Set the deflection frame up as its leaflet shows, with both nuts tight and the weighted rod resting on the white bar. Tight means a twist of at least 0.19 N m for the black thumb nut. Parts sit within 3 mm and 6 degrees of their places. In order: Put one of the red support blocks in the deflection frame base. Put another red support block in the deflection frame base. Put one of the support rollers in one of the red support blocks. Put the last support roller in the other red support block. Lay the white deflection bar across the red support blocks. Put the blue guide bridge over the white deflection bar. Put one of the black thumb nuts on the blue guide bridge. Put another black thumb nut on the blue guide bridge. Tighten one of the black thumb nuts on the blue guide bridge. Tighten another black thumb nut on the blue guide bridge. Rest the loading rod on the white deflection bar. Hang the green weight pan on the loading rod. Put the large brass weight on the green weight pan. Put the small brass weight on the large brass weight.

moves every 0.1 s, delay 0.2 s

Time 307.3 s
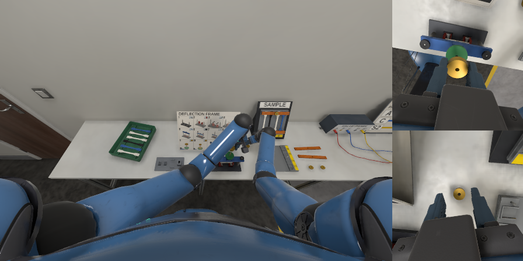C554 R600714376493595529597500524045e573643287 L552669341500600500600500500034e495629289 E500554

hold
L500500500
L500501498
L500502497
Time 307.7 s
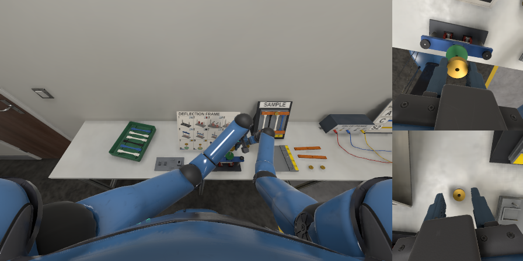C554 R600714376493595530597500524045e573643287 L552669341500600500600500500034e495629289 E500554

L500503496
L500504496
L500504496500501499500
L500504496
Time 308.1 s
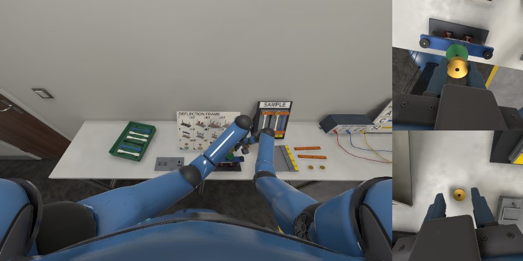C554 R600714376493595530597500524045e573643287 L552670340500600500600500500034e494630288 E500554

L500503496500500500500
L500503497
L500503498
L500503499
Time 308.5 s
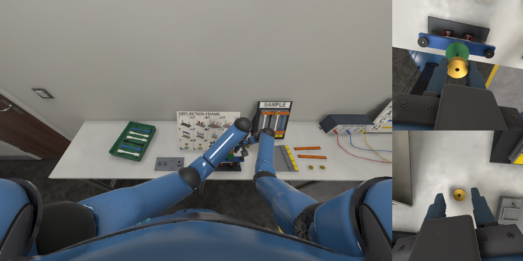C554 R600714376493595530597500524045e573643287 L552672338500600500600500499034e493631287 E500554

L500503500
L500503500
L500503499
L500503499
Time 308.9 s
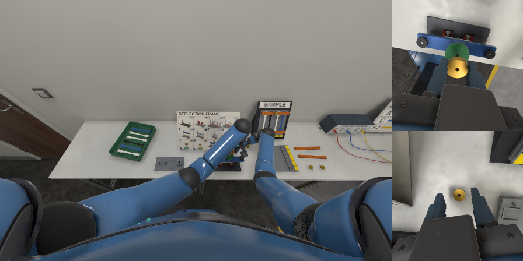C554 R600714376493595530597500524045e573643287 L552674338500600500600500499034e493631287 E500554

L500504500
L500504500
L499504500
L499504500
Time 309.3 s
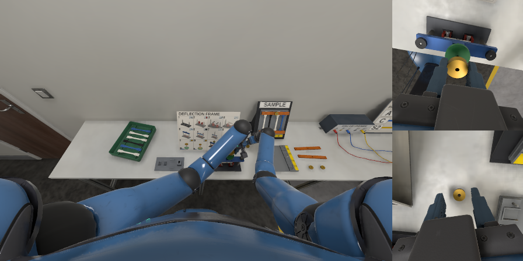C554 R600714376493595530597500524045e573643287 L552676338500600500600500499034e493631286 E500554

L500505500
L500505500
L500504499
L500504499
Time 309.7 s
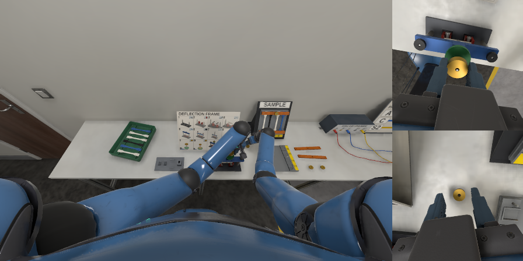C554 R600714376493595530597500524045e573643287 L552678338500600500600500499034e493632286 E500554

L500505500
L500505500
L500504500
L500504499
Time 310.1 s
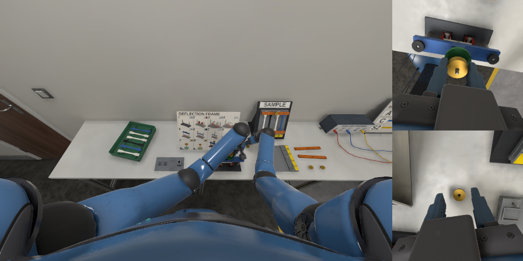C554 R600714376493595530597500524045e573643287 L552681338500600500600500499034e492632286 E500554

L499505499
L499505500
L500504500
L501503500500500500516
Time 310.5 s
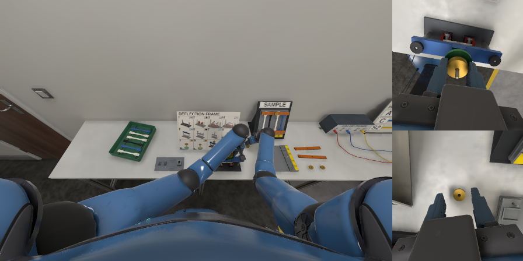C554 R600714376493595530597500524045e573643287 L552683338500600500600500499034e492632286 E500554

L500502500
hold
hold
hold
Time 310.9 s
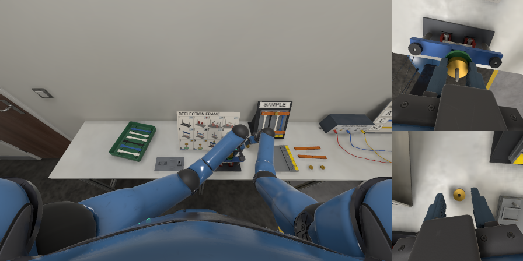C554 R600714376493595530597500524045e573643287 L552684338500600500600500499050e492632286 E500554

hold
hold
hold
R500506500
R501513500
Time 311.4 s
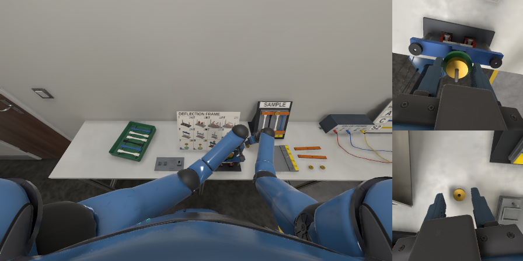C554 R600714376493595530597500524045e573643287 L552684338500600500600500499050e492632286 E500554

R500516500
R500517499
R500514499
R500509500
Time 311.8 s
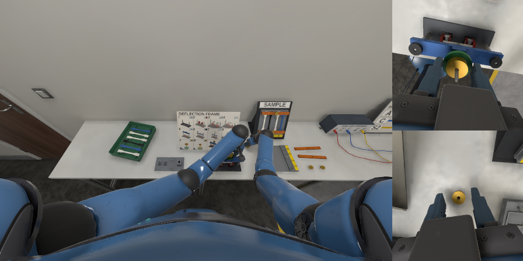C554 R600722376493595529597500524045e574642289 L552684338500600500600500499050e492632286 E500554

R500504500
hold
hold
R500500500500500500460
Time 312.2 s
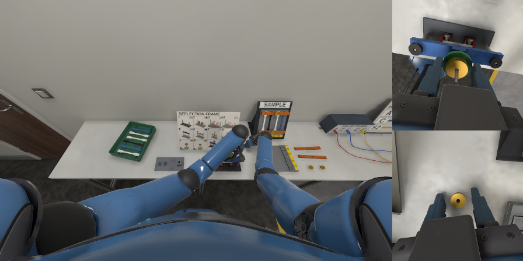C554 R600723376493595530597500524045e574641290 L552684338500600500600500499050e492632286 E500554

R500500500500500500460
R500499500501500500460
R500499499500500500460
hold
hold
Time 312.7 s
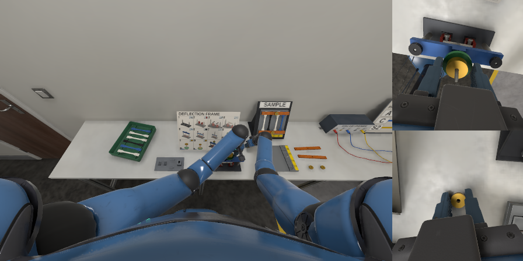C554 R600723376493595530597500524025e574641289 L552684338500600500600500499050e492632286 E500554

R499497500
R499493500
R500490500
R500488500
